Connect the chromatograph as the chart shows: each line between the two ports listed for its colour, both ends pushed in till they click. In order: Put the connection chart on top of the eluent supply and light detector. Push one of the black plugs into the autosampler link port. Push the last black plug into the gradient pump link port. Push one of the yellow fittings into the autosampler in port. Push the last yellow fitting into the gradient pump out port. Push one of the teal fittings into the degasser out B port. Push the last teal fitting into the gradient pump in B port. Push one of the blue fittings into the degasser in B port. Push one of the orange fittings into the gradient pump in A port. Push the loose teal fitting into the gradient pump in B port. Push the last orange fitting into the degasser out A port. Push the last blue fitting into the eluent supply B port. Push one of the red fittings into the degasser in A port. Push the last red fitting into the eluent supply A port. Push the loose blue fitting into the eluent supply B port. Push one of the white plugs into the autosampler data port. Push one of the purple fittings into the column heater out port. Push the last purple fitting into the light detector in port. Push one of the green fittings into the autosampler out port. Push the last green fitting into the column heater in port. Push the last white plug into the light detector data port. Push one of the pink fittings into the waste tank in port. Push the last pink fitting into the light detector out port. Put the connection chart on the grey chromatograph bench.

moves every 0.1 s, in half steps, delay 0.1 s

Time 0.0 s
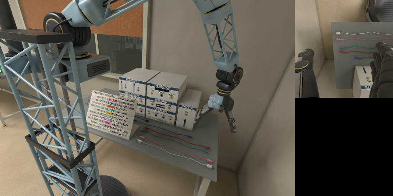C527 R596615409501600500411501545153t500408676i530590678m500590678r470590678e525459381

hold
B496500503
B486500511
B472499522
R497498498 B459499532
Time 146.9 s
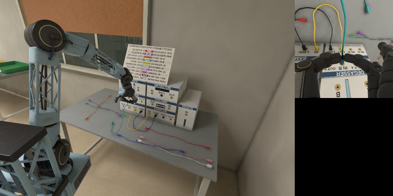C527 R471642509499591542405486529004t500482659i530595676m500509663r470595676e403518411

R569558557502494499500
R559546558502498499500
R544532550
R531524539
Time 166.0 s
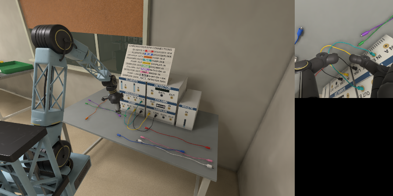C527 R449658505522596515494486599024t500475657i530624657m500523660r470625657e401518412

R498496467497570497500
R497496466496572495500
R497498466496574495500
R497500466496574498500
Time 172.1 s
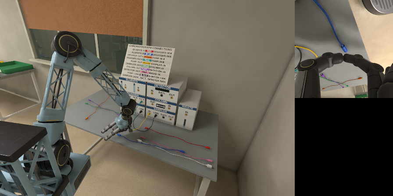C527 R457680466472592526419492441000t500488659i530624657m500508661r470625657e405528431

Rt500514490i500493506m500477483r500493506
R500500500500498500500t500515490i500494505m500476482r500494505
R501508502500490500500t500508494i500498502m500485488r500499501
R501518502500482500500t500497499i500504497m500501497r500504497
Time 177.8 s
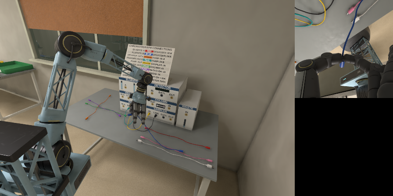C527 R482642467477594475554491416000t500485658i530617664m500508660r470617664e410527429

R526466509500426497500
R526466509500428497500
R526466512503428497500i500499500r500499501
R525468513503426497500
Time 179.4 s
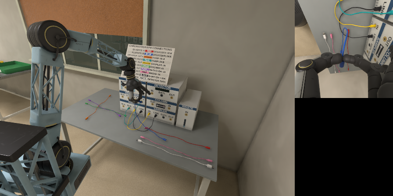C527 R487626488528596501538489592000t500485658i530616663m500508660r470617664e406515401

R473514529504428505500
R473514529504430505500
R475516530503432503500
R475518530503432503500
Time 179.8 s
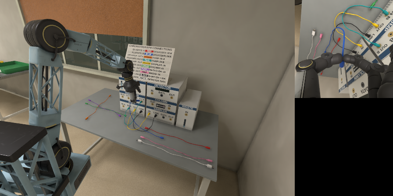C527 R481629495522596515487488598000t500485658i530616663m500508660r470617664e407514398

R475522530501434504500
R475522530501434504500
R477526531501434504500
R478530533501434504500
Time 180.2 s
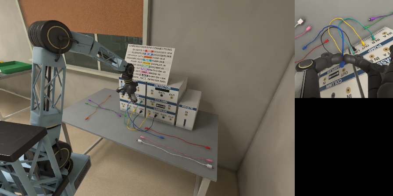C527 R475634501510597523442487580000t500485658i530616663m500508660r470617664e411515400

R478538535500432506500
R478544538498428504500
R481552548500434503500
R486562566500444503500
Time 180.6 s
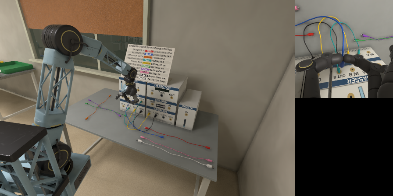C527 R470643510496597523410486542000t500485658i530616663m500508660r470617664e419519409

R494562575500462503500t500504498i500500501m500494497e542542578
R505550575i500499501m500493497
R514532565t500505497i500497502m500492496r500499500
R518520551r500499501
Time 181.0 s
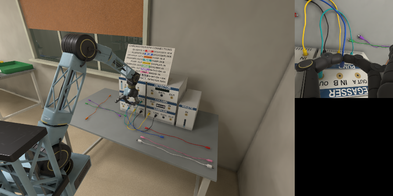C527 R471654525491597521405485526000t500485658i530615665m500507660r470616664e427528425

R515512532t500506497i500498502m500491495r500497502
R506504513502500499500t500507497i500498502r500496502
Rt500507496i500495503m500490494r500497502
Rt500508496i500495503m500489494r500493504
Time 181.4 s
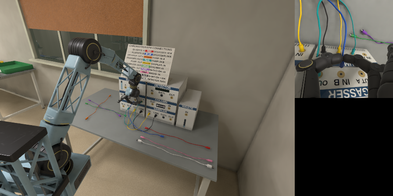C527 R472655530491597521405486526000t500486658i530611667m500507660r470612666e428531428

R500498500i500493504m500488493r500492505
Ri500492505r500492505
R501498502i500492505r500492505
R503494513502500499500i500492504r500492504
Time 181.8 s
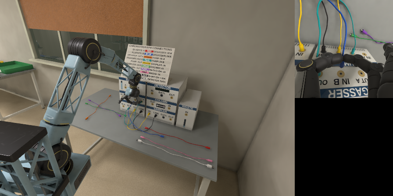C527 R472655530491597522405486526000t500486658i530603673m500507660r470603672e428531428

R508490525r500493503
R507492526i500496502r500495502
R506500519i500497501r500497501
R505504514
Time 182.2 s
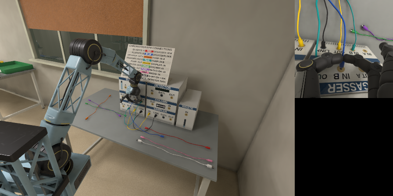C527 R474654534492597522405486526000t500486658i530597675m500507660r470596675e429532430

R504504510
R501500510t500509495m500486492
R499496508m500486491
R498496510t500510494i500502499m500485491r500502499
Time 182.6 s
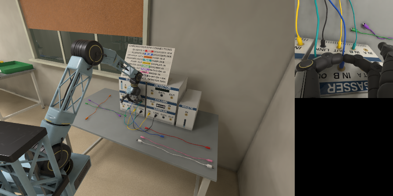C527 R474654536492597522405486527000t500486658i530595676m500507660r470595676e430533432

Ri500504499m500484490r500504499
Rt500511494i500505498r500505498
R498498507t500511493i500504498m500483489r500504498
Rt500512493i500503498m500482489r500503498
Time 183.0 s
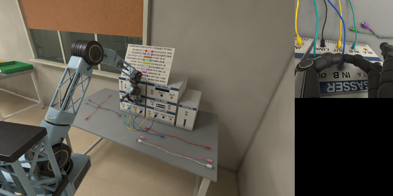C527 R474654536492597522405486527000t500486658i530600674m500507660r470600674e429533432

Rm500481488
Rt500513492m500481487
R498496504
R498494504t500514491i500499500m500479486r500500501
R501496507
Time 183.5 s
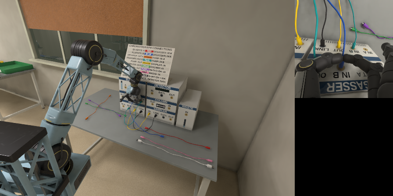C527 R474654536492597522405486527000t500486658i530602673m500507660r470602673e429533432

R503496513t500515491i500498501m500478485r500498501
R503496516
R502498514t500516490i500498502m500477484
R503498513i500498501m500476482r500498501
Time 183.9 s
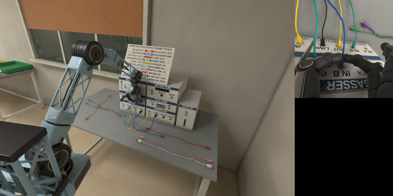C527 R474654537492597522405486527000t500486659i530600674m500507660r470600674e430534433

R503498516t500517489i500497501m500475482r500497501
hold
R503498516i500498501m500474481r500497501
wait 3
Re508504501
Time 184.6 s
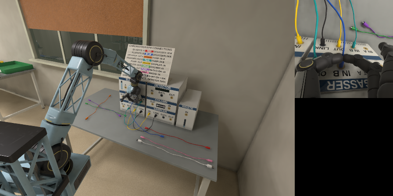C527 R474654537492597522405486527000t500486659i530596676m500507660r470596675e430534433

Re517504495
Ri500499501r500499501
Re520504496
R502498511t500513491i500505498m500480486r500504498
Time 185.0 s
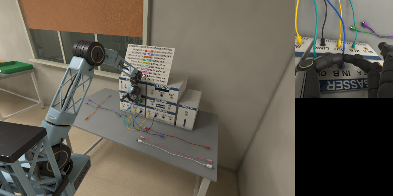C527 R474654537492597522405486527000t500486659i530595676m500507660r470596676e433534431

R501498504t500503496i500517491m500496494r500516491
R500498503t500494499i500522486m500509499r500527483
Rt500492499i500520486m500513500r500521486
Rt500492501i500513490m500513502r500513490
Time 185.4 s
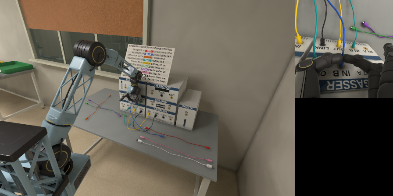C527 R474654537492597522405486527003t500484657i530613666m500511658r470616664e433534430

Rt500493501i500509493m500506501r500506495
R502494499t500494501
R498488491t500498501
R491476481t500501500
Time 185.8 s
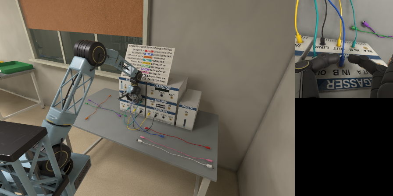C527 R475653537492597522405486526020t500477658i530625657m500520660r470625657e433533429

R486470475
R476474460500512500500
R462484448502528499500
R444492445502544499500
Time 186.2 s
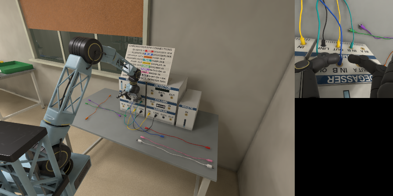C527 R471648530494597523406486532019t500478658i530625657m500520660r470625657e427526421

R431498449502554499500
R428506460500556497500
R434508473502552496500
R440510483502550496500
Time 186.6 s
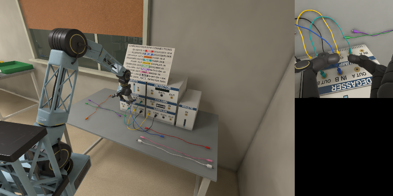C527 R457648520504597526425486565019t500478658i530625657m500520660r470625657e412520413

R443512486500550497500
R445512489499548496500
R449512494499548496500
R449512497499548496500
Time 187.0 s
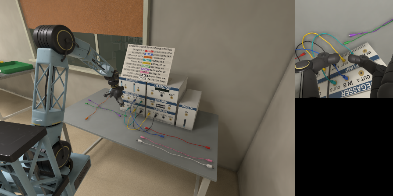C527 R445650518515596523453487587018t500478658i530625657m500520660r470625657e401519413

R449514497499550496500
R448514498499552496500
R446516499499554496500
R443516502499558496500
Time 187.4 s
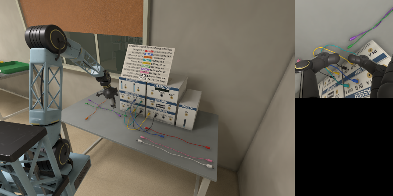C527 R435653517525596515488488599018t500478658i530625657m500520660r470625657e391520417

R442520503499562496500
R440520505497564497500e453526544
R440520505497564497500e466528546
R439522506496566495500e474530549
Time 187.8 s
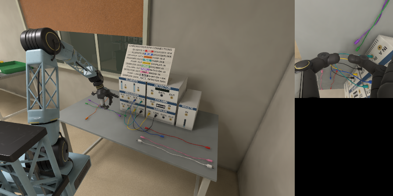C527 R422657517531595501533488594018t500478658i530625657m500520660r470625657e381525426

R434526507496568495500e477534555
R429528509496572498500e486538557
R429528509496574498500e488540559
R428530512494574500500
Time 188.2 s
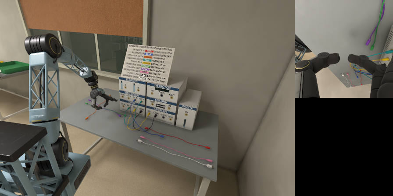C527 R408663518529594483575489565018t500478658i530625657m500520660r470625657e377533437

R422534515494574500500
R418536516496572501500e493546556
R417538517496570501500e501542550
R425538518497564503500
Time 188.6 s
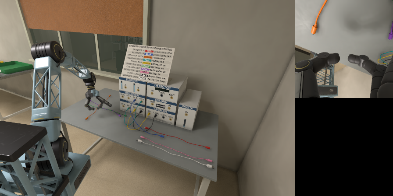C527 R391670521516593468598489518018t500478658i530625657m500520660r470625657e374542449

R428540518497554503500
R442536513498540504500
R461532510498526504500
R480520507500514503500
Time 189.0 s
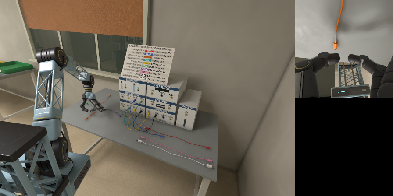C527 R377678524503592462598490483018t500478658i530625657m500520660r470625657e371550456

R493508504501506502500
hold
hold
R499518496
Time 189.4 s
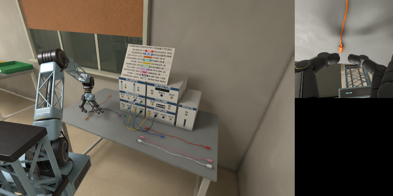C527 R375679525500592462597491478018t500478658i530625657m500520660r470625657e371550456

R495538491
R495550488500502503500
R496550490
R500542494
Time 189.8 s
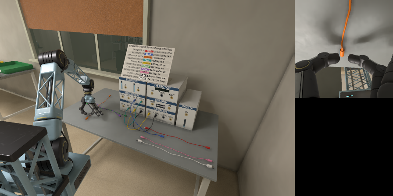C527 R374687523499592462597492478018t500478658i530625657m500520660r470625657e370553459

R499532498
R500516500
hold
Rt500499502
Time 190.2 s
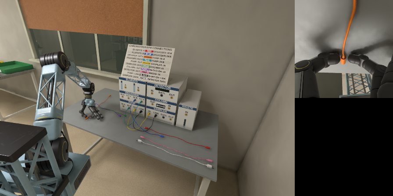C527 R373692523498593462597493478017t500479656i530625657m500520660r470625657e370555460

Rt500499503
Rm500498500
Rt500502502m500495500
Rt500503502
Rm500495500
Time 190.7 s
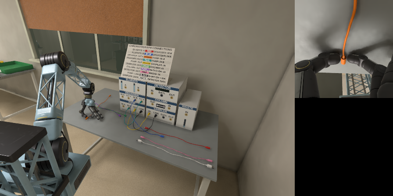C527 R373692523498593463597493478011t500481656i530625657m500516660r470625657e370555460

Rt500502502m500495500
Rt500502502m500495500
Rt500499501m500496498
Rt500505497i500496503m500488492r500496503
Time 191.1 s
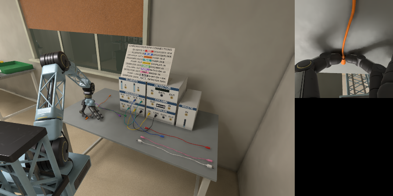C527 R373692523498593463597493478007t500483656i530625657m500513660r470625657e370555460

Rt500511494i500493506m500479486r500493506
Rt500513493i500493506m500477484r500493506
R502506499t500514493i500492506m500478486r500492506
R502500499i500492506m500478486r500492506
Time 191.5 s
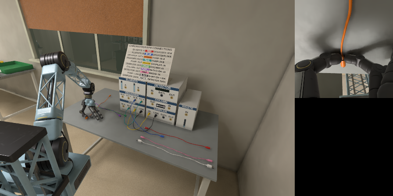C527 R374692523499593462597492478004t500483656i530621661m500511659r470617664e370555460

R502492499i500492506r500492506
R500484497t500515492i500492506r500492505
R499478498i500492506r500492505
R500472500t500513492i500492505m500479486
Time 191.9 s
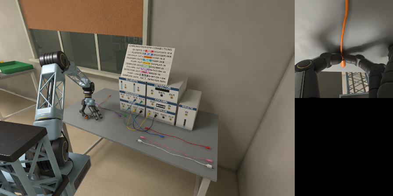C527 R374689523499593462597492477004t500484657i530612667m500511660r470606671e370553459

R501470502t500510494i500492505m500484490r500492504
R500464500t500506496i500492505m500489494r500493504
R500462500i500492505m500490495r500494503
R500474500i500492504r500496502
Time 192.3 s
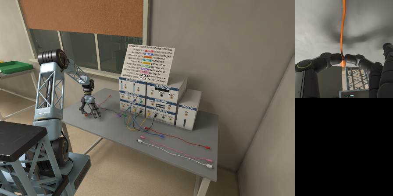C527 R374682523499593462597492477004t500484657i530603673m500511660r470599675e371550456

Ri500496502r500498500
Ri500497501r500498500
Ri500497501r500498500
R500498497
R496488480
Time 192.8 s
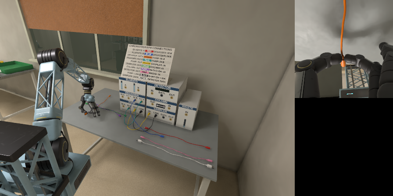C527 R374681523499593462597492477004t500484657i530596676m500511660r470595676e371549455

R488474460e512466468
R481456439e522446449
R476442428t500507496i500499500m500489494e516438433
R477422425e526434424
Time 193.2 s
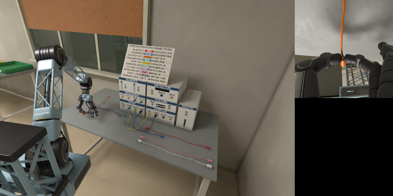C527 R371675513499593462597492477004t500484657i530595676m500511660r470594676e373539445

R480404435t500509495m500487493e532436419
R490390455t500510494m500485491e526446424
R493382474t500512492m500482489e517456435
R498378491t500513491m500480487
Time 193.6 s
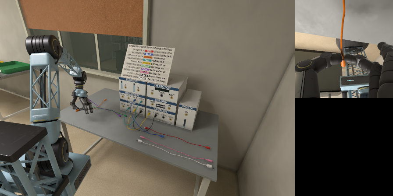C527 R367654501499593463597492477004t500484657i530594676m500511660r470594676e379527428

R504376502t500515490m500478485
R505376506
R507376508t500516490m500476485
R511376509497496500500
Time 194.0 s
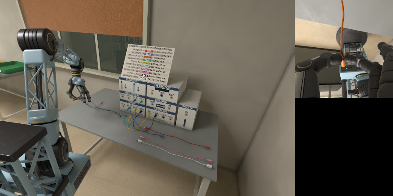C527 R368628501499593463597492477003t500484657i530594676m500511660r470594676e382522419

R513376512497490500500
R520378517499474498500
R530382522500458500500
R541388528502444499500
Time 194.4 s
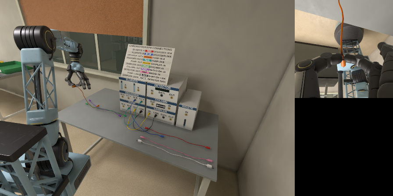C527 R371602503504593464599492490003t500484657i530594676m500511660r470594676e383520415

R553396533502434499500
R566420536502428499500
R577450536503426500500
R577498531503424500500
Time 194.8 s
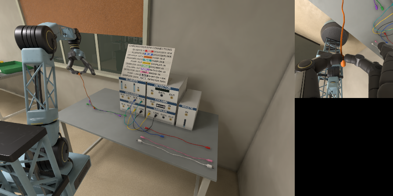C527 R384583510520594472592491537003t500484657i530594676m500510660r470594676e386520415

R572540522503424500500
R560568514503426500500
R553578509506426500500
R546582504505424503500
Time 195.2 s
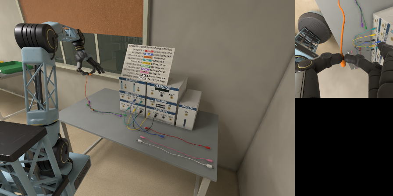C527 R398592515531594487560491579003t500484657i530594676m500510660r470594676e390517408

R542582503505424503500
R544582504504426505500
R542582503504426505500t500516489
R541580504504428505500
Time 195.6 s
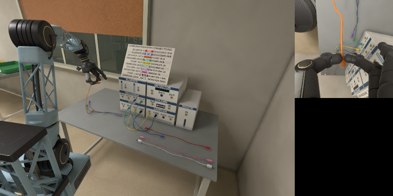C527 R407609516530595506511490599003t500485657i530594676m500510660r470594676e393514400

R540578503502430506500
R538576504502436506500
R538572504502440506500
R535568504502442506500
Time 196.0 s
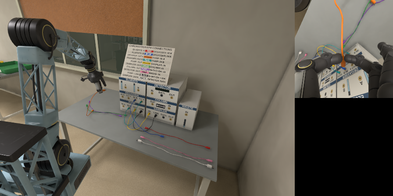C527 R414626517520596520463489592003t500485657i530594676m500511660r470594676e397514398

R537570505501444504500
R536572508500446503500
R537574512498448504500
R537576515500450506500
